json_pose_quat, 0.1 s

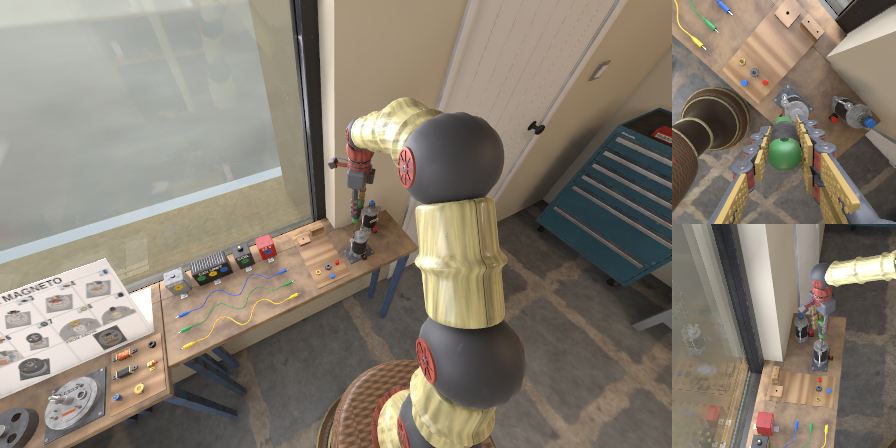R 641 -44 303, 0 0 -100, 86 -50 0, 31. Camera 55 172 952, 63 -16 -76, -24 -97 0
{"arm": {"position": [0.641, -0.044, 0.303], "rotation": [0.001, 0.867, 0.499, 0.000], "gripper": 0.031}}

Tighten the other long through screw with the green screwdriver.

{"arm": {"position": [0.632, -0.049, 0.303], "rotation": [0.000, 0.708, 0.707, -0.002], "gripper": 0.018}}
